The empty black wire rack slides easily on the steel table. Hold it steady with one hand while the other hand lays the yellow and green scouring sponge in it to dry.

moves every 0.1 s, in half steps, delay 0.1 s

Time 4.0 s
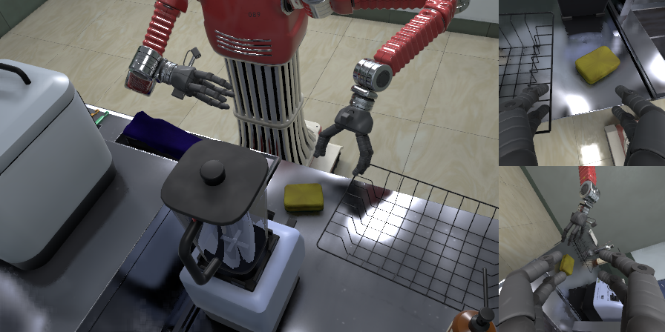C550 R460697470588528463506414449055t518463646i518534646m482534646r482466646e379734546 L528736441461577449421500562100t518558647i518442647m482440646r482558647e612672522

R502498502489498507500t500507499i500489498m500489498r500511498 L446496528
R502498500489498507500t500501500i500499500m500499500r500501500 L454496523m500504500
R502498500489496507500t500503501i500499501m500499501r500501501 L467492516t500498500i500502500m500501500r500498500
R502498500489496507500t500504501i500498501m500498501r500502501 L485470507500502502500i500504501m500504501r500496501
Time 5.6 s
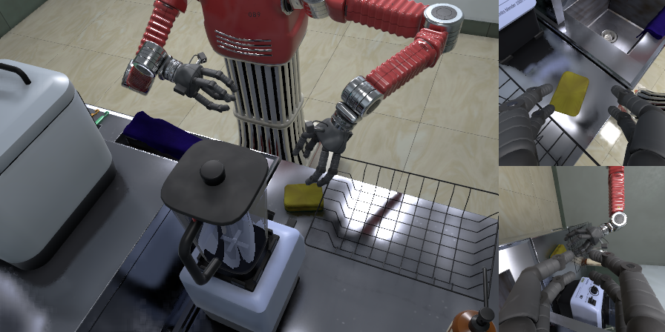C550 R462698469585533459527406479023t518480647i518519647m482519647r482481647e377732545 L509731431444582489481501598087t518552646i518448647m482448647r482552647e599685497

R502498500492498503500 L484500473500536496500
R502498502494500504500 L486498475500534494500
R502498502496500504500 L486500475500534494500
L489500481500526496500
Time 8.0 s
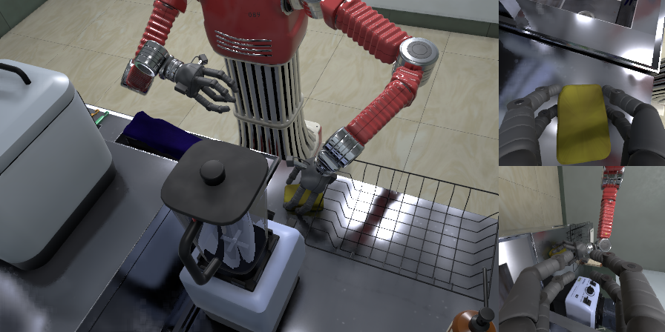C550 R462698469584534459531406485024t518480647i518520647m482520647r482480647e377731544 L499750424448585508515500599059t518537647i518462647m482460647r482540647e583695482

Lr500495500
Rt500502500i500498500m500498500r500502500 L498492504t500497499i500505499r500495499
Rt500503499i500496499m500496499r500504499 L487474509t500493499i500511498m500511498r500490498
R506498500t500507498i500490497m500490497r500510497 L479450514t500491499i500513498m500514498r500487498
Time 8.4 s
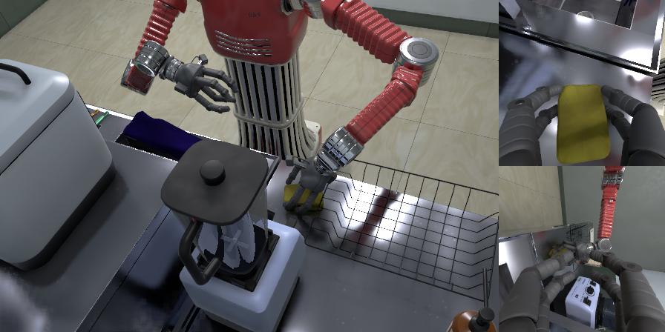C550 R462698469584534459531406485021t518482646i518518647m482518647r482482647e377731544 L498748425448585509515499599053t518534646i518465646m482461647r482539646e583694482

R523504492t500501500i500499500m500499500r500501500 L485418509498498500500t500494500i500509499m500511499r500490499e502470496
R548514482t500504499i500495498m500495498r500505498 L502398500498494500500
R570522471t500499501i500503501m500503501r500497501 L525408490500482500500t500497500i500503500m500506500r500493500
R585528464500498500500t500499501i500502501m500502501r500498501 L542426481502472502500t500498500i500502500m500505500r500495500
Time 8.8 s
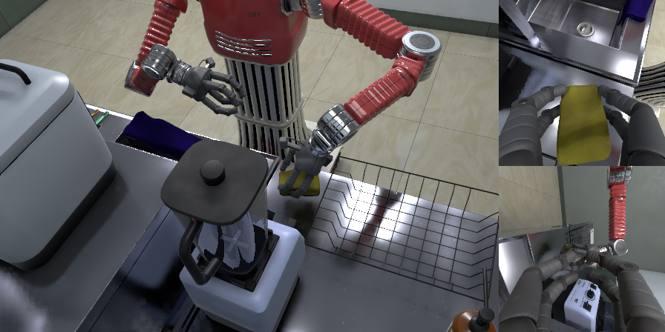C550 R469701466585534459531406485012t518485646i518514645m482514645r482487645e380732542 L497732426448585506511500599045t518531646i518470646m482465646r482536646e583690482

R589528463 L552460474500466502500i500501500m500504500
R593530463 L554484472500462500500t500499500r500496500
R591530463500500500500 L554498472500462500500i500501500
R589532461 L554498472500462500500t500499500i500501500m500504499r500496499
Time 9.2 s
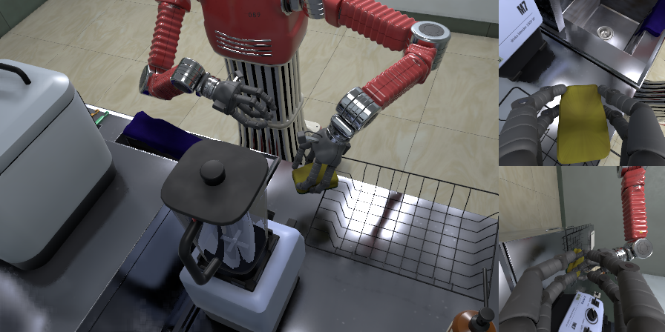C550 R491709456585534460531406486016t518484647i518516646m482516646r482484646e397732534 L510725419448585490482500598046t518531647i518469646m482463647r482537647e591686488

R587534463500500500500 L554498472500462500500r500496499
R587540464500498500500 L554498472500462500500t500499500
R579552466 L554498472498462500500
R568564471 L552498472498462500500i500501500m500504500r500496500
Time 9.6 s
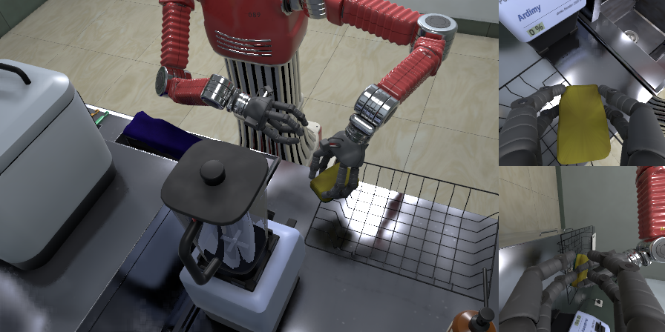C550 R509718448586534462531406486016t518484647i518516646m482516646r482484646e412730530 L521725412453585476455500589048t518532647i518468647m482463647r482538647e595684493

R556576478 L554498474500460500500
R541578483e526504502 L554498472500460500500
R527564490e504494496 L554498472500462500500
R515540493e496490494 L552498472500462500500
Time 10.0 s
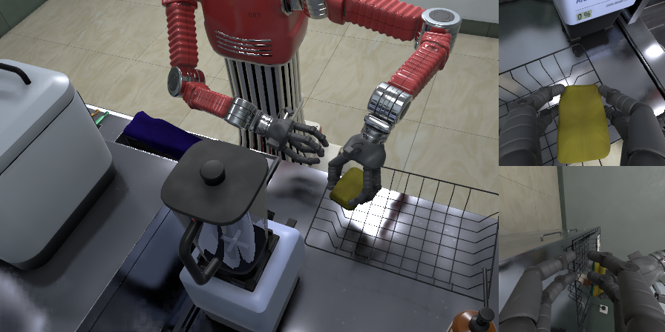C550 R519734444586534461531406486016t518484647i518516646m482516646r482484646e419731530 L533725405462585463431500572049t518532647i518467647m482462647r482539647e598683496

R506518496e496494496 L552498472498462498500
Re498498500 L552498472498462498500
L552498472500462500500
L552498472500462500500
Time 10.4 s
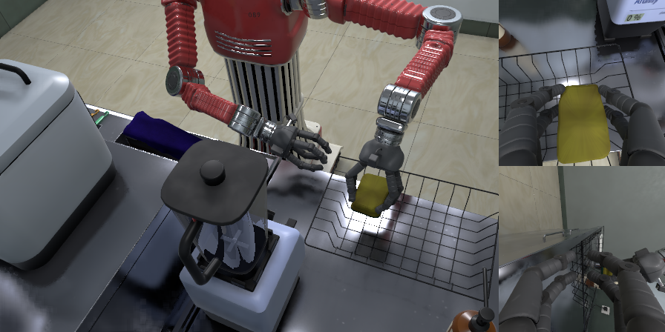C550 R520737443586534461531406486016t518484647i518516646m482516646r482484646e419730530 L544725399473585455415500552049t518532647i518467647m482462647r482539647e599683497

L552498472498460500500
L552498470498462500500
L552498472500462500500
L546498475500466500500
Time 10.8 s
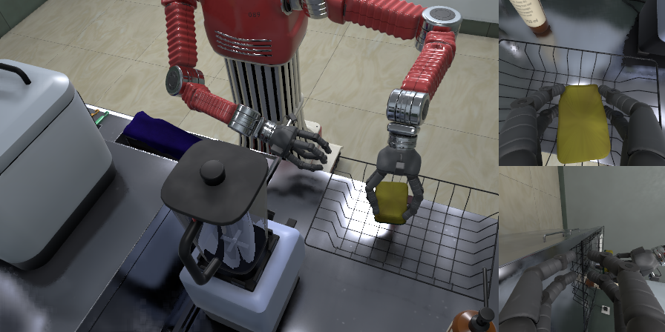C550 R520737444586534461531406486016t518484647i518516646m482516646r482484646e419730530 L557726391488585448403500522049t518532647i518467647m482462647r482539647e598683496

L536498481500474498500
L525496486500482498500
L512496495498490500500
hold
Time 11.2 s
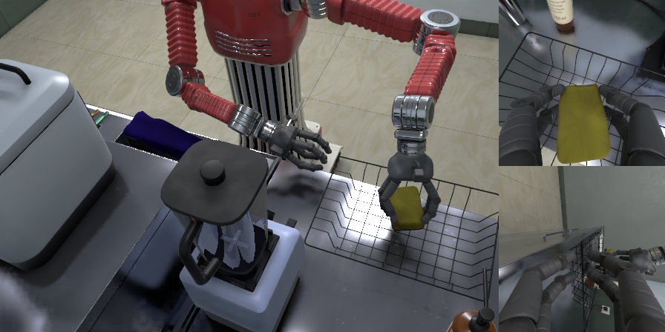C550 R520737443586534461531406486016t518484647i518516646m482516646r482484646e419730530 L563726388496585447400500508049t518532647i518467647m482462647r482539647e597684495

hold
R500498502
hold
hold
Re492494495
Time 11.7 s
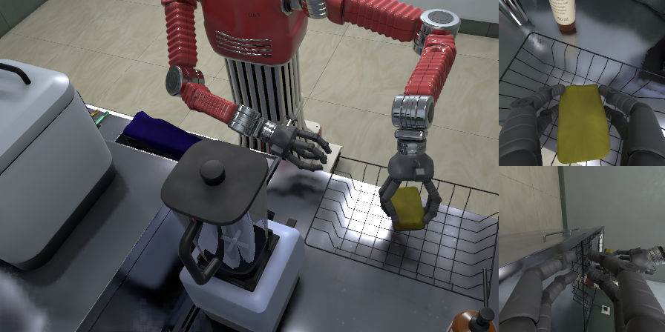C550 R520737444586534461531406486016t518484647i518516646m482516646r482484646e419730530 L563726388496584447400500508049t518532647i518467647m482462647r482539647e597684495

Re483482489
Re475472484
R500496502e475468482
Re477468482
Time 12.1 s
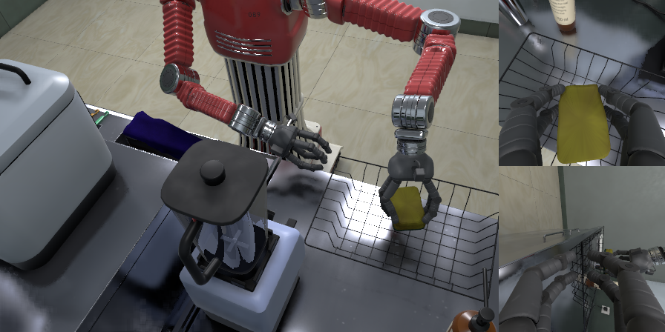C550 R520737444586534461531406486016t518484647i518516646m482516646r482484646e414725527 L563726388496584447400500508049t518532647i518467647m482462647r482539647e597683495

R512502497e497472484
R527508490498498500500e525482488
R527506490e527486490
R514502497e509482491
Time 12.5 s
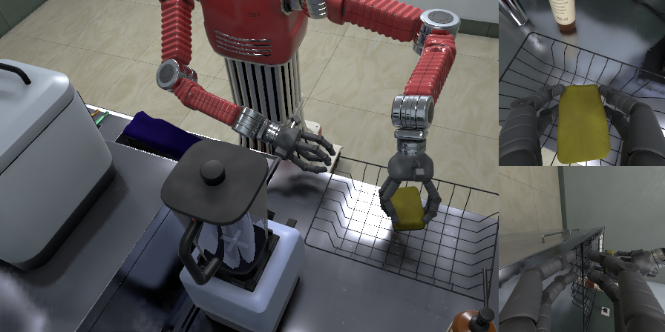C550 R523738442586534462531406487016t518484647i518516646m482516646r482484646e415721524 L563726388496584447400500508049t518532647i518467647m482462647r482539647e597684495

R502498500e495478490
R504498498t500503500i500498500m500498500r500502500e499482492
R517506493t500505500i500496500m500496500r500504500
R523506492t500505500i500496500m500496500r500504500
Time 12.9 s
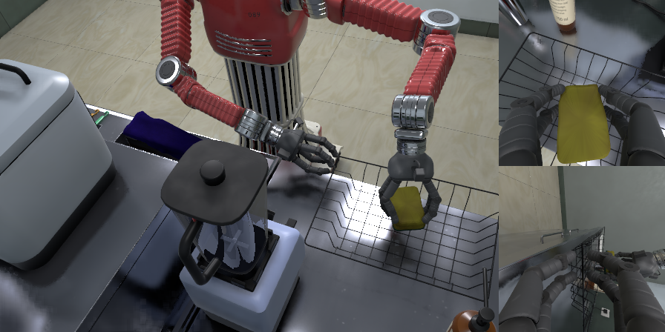C550 R526739441586534462531406487012t518486647i518515646m482515646r482485646e418717522 L563726388496585447400500508049t518532647i518467647m482462647r482539647e597684495

R514502497t500505500i500496500m500496500r500504500
Rt500505500i500496500m500496500r500504500
Rt500505500i500496500m500496500r500504500
Rt500505500i500495500m500495500r500505500
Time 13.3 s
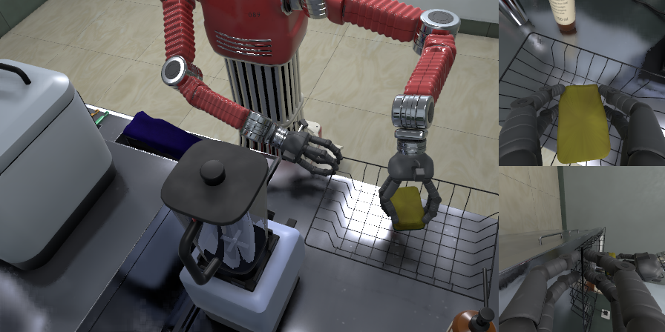C550 R527740440586534462531406487003t518491647i518511646m482511646r482490646e420717522 L563726388496584447400500508049t518532647i518467647m482462647r482539647e597684495

Rt500500499i500500499m500500501r500505500
Rt500503499i500497499m500497499r500503499
Rt500506497i500492496m500492496r500506496
hold
Rr500506497 L502504500
L506524496502500500500
Ri500493498 L508546495
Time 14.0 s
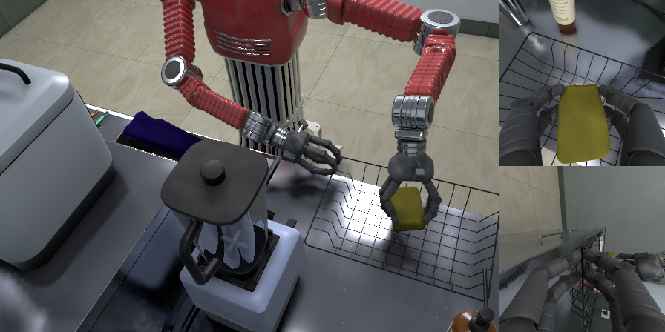C550 R527740440586534462531406487000t518493647i518509646m482509646r482492646e420717522 L563726388496584447400500508049t518532647i518467647m482462647r482539647e597684495

L510564495500502500500
L510570497
L506558498
L502546500
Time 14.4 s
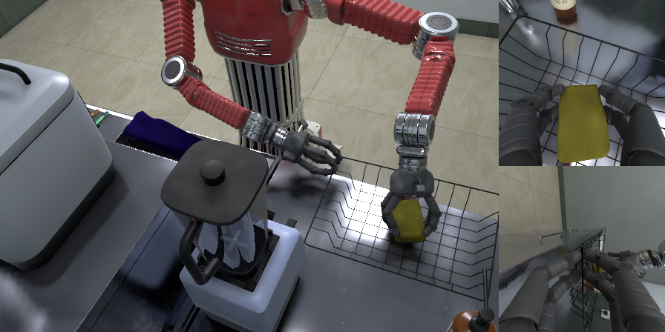C550 R527740440586534462531406487000t518493647i518509647m482509646r482491646e420717522 L565739387496585447400500508049t518532647i518467647m482462647r482539647e597686494

L500530502
L502520502
hold
hold
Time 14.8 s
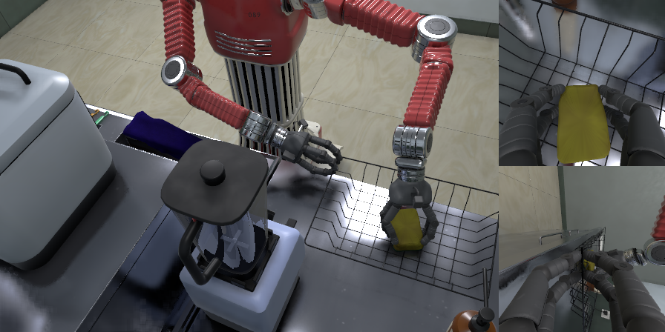C550 R527740440586534462531406487000t518493647i518509647m482509646r482491646e420717522 L565748386496585447400500508049t518532647i518467647m482462647r482539647e596688494

L500498502
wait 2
Lt500499500
Lt500503500i500499500m500502500r500498500
Lt500511500i500491500m500495500r500505500
Lt500517500i500484500m500489500r500511500
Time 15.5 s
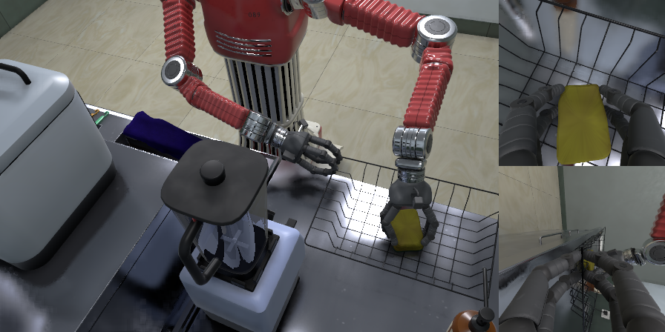C550 R527740440586534462531406487000t518493647i518509647m482509646r482491646e420717522 L565748386496585447400500508057t518536647i518464647m482460647r482541647e596688494

Lt500515499i500485499m500489499r500511499
Lm500491499
Lm500496500
Lr500501500
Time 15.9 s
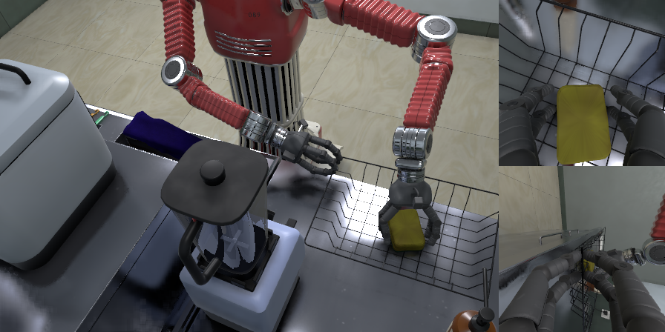C550 R527740440586534462531406487000t518493647i518509647m482509646r482491646e420717522 L565748386496585447400500508086t518551646i518449646m482449647r482551646e596688494

hold
L500482502e500492498
Rt500505498i500494498m500494498r500505499 L500462502e502486500
Rt500502499i500497499m500498499r500502499 L500442502
Rt500499500i500501500m500501500r500500499 L500430504
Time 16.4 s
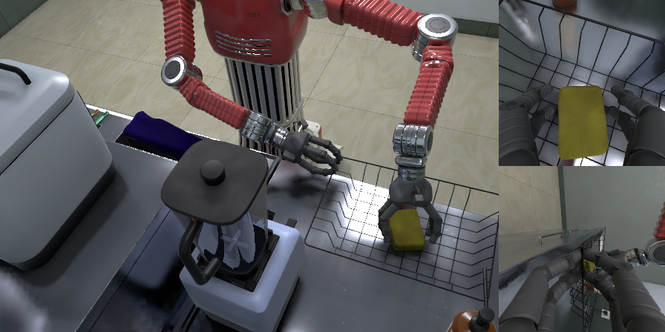C550 R527740440586534462531406487000t518493647i518509647m482509647r482491646e420717523 L565743387496585447400500508087t518551646i518449646m482449647r482551647e597686494

Rr500499500 L493422512500504502500
Rm500499500r500501500 L484424525498506502500
Rm500499500r500501500 L473442544496512502500
Rt500499500m500500499r500499500 L461464559494516502500
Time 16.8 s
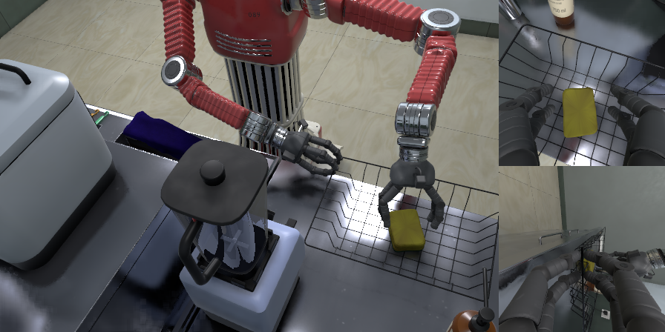C550 R527740440586534462531406487003t518492647i518511647m482510647r482490646e420717523 L563730389494585447401500511087t518551646i518449646m482449647r482551647e598683496

Rt500496500i500504500m500504500r500495500 L455486567494518504500
R500498502t500498500i500501500m500502500r500498500 L453494571494518504500
R481490511t500496500i500503500m500504500r500496500 L455498571494518504500
R456478521t500499500i500501500m500501500r500499500 L455498571494520504500
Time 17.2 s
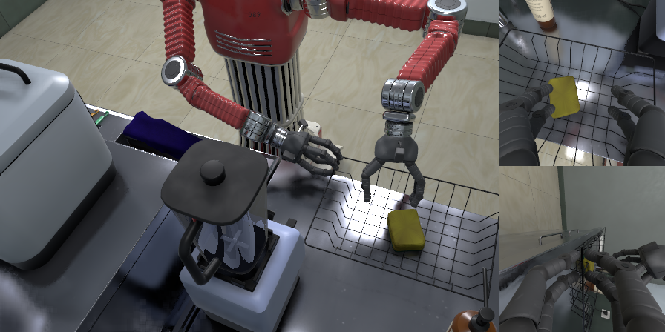C550 R527740440586534462531406487008t518489647i518513647m482512647r482488646e420717523 L554725402486582444403499523087t518551646i518449646m482449647r482551647e605680506

R434460529t500496500i500504500m500504500r500495500 L453498571492520503500
R423446536t500499500i500501500m500501500r500498500e398470502 L453498571492520503500
R419434538t500496500i500504500m500504500r500495500 L455498569494520502500e515492535
R419430538t500499500i500501500m500501500r500499500 L455498567494518502500
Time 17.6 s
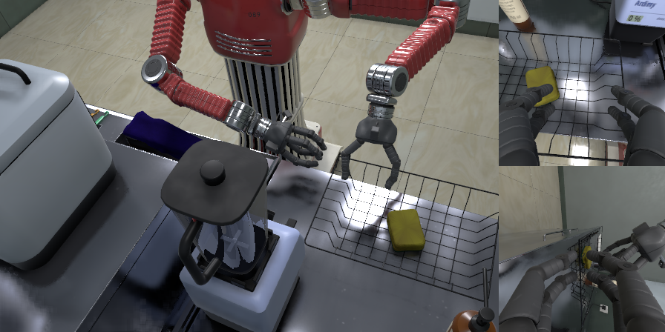C550 R515733446586534461531406487013t518486647i518515647m482515647r482484646e402713523 L543725418476578442407499537087t518551646i518449646m482449647r482551647e610676515

R421432538t500496500i500504500m500504500r500496500 L462506557496516504500
R423432536t500499500i500501500m500501500r500499500 L470518548496512504500
R440444530t500496500i500504500m500504500r500496500 L480528531498508502500
R458460521t500494500i500507500m500507500r500493500 L491534515
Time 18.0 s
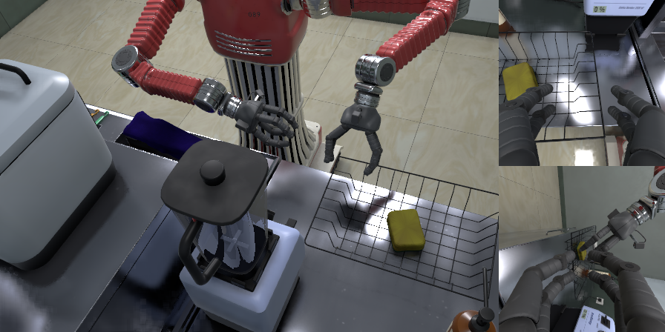C550 R497718454586534461531406487019t518483647i518518647m482518647r482481646e382706527 L535727430468575442412500548087t518551646i518449646m482449647r482551647e612674522

R477478510t500491500i500510500m500510500r500490500 L498534506500502500500
Rt500489500i500512500m500512500r500489500 L500528502
R500496502t500489500i500512500m500512500r500488500 L500518500
Rt500491500i500509500m500509500r500491500
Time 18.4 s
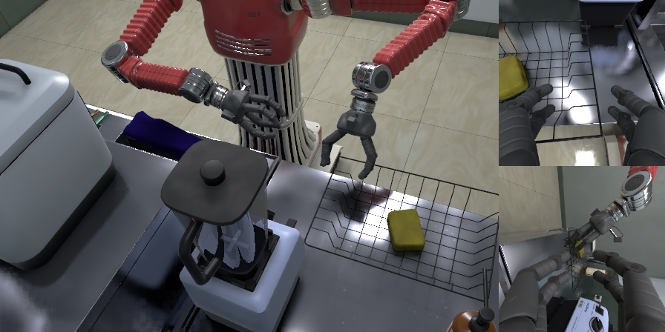C550 R491713457586534461531406487041t518472647i518529647m482529647r482471647e376704529 L533735432467575442413500549087t518551646i518449646m482449647r482551647e612675521

Rm500505500r500495500
L502496502
hold
hold
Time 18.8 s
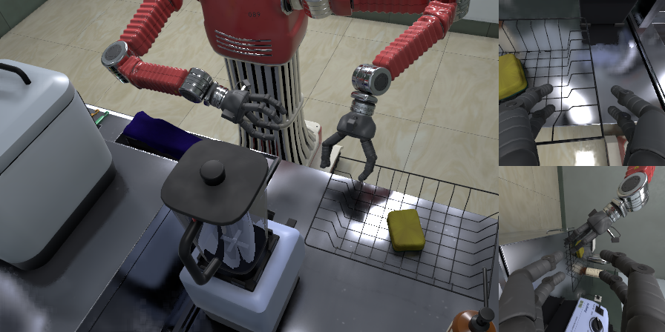C550 R491713457586534462531406487054t518465647i518535647m482535647r482464647e376704529 L533736432467575442413500549087t518551646i518449646m482449647r482551647e612675521

L516498495
L533498488
L550496482
L560496476
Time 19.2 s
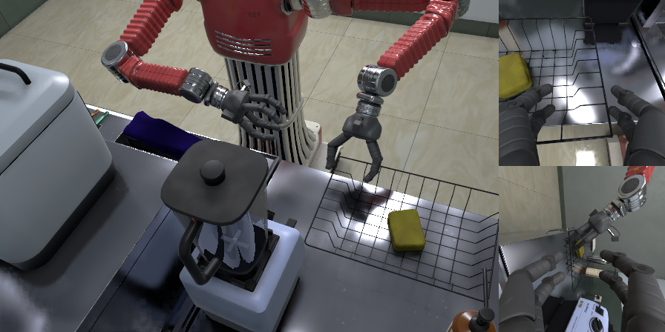C550 R491713457586534462531406487054t518465647i518535647m482535647r482464647e376704529 L539736430467575442413500549087t518551646i518449646m482449647r482553646e612673523

L566498475
L566498475r500497500e505498516
L554498480
L541492485t500501500i500499500m500499499r500498500
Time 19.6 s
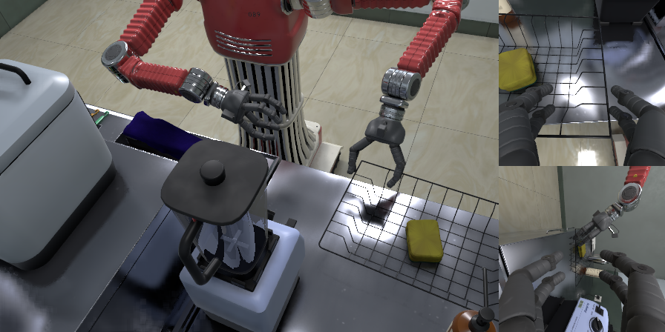C550 R491713457586534462531406487054t518465647i518535647m482535647r482464647e376704529 L552736424467575442413499549087t518551646i518449646m482449647r482552646e613672527

L522472498t500503500i500497500m500497499r500500501
L507444511t500502501i500498501m500498500
L502418522t500504500i500496500m500495500r500504500
L508400527t500501500i500499500m500499500r500501500
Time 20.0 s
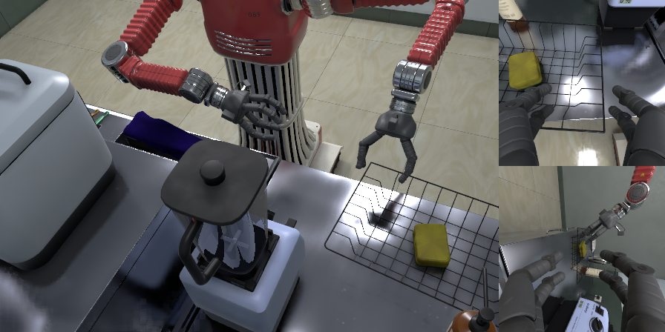C550 R491713456586534462531406487054t518465647i518535647m482535647r482464647e376704529 L555725426467575442413500549092t518554647i518446647m482446647r482553647e614670531

L514394529t500503500i500497500m500497500r500504500e507494539
L514404529t500501500i500499500m500499500r500501500e506500533
L512424523t500504500i500496500m500496500r500504500
L509446517t500506500i500494500m500494500r500507500
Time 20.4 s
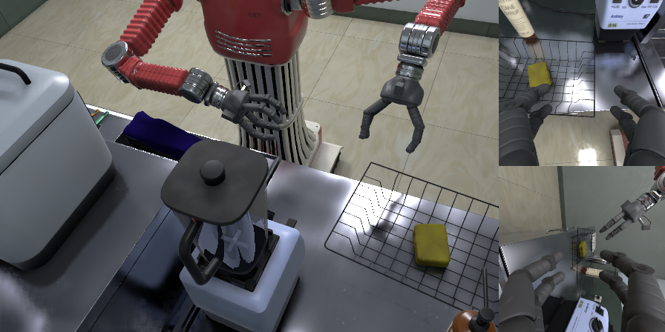C550 R491713457586534462531406487054t518465647i518535647m482535647r482464647e376704529 L558707431467574442413500549096t518556647i518444647m482444647r482556647e615669537

L505470508t500506500i500493500m500493500
Lt500504500
Li500498500m500498500
hold
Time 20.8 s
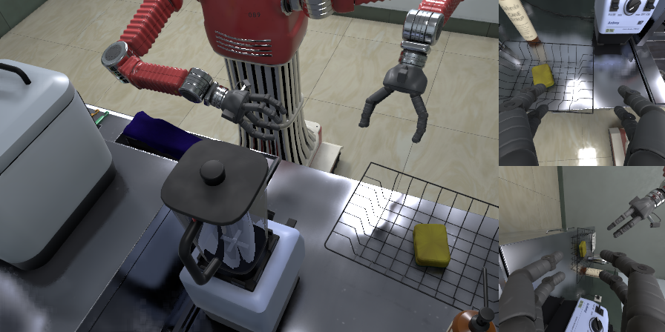C550 R491713457586534462531406487054t518465647i518535647m482535647r482464647e376704529 L559702432467575442413500549109t518562647i518437647m482437647r482562647e615669539

hold
hold
hold
hold
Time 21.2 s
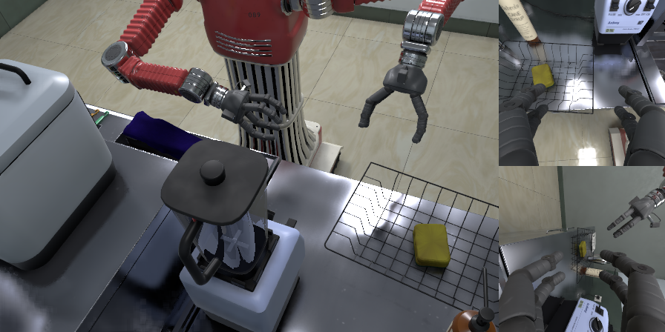C550 R491713457586534462531406487054t518465647i518535647m482535647r482464647e376704529 L559702432467575442413500549110t518563647i518437647m482437647r482562647e615669539

hold
hold
hold
hold
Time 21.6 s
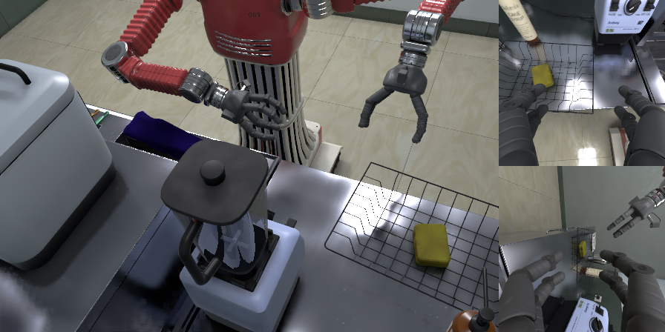C550 R491713457586534462531406487054t518465647i518535647m482535647r482464647e376704529 L559702432467575442413500549110t518563647i518437647m482437647r482562647e615669539

done
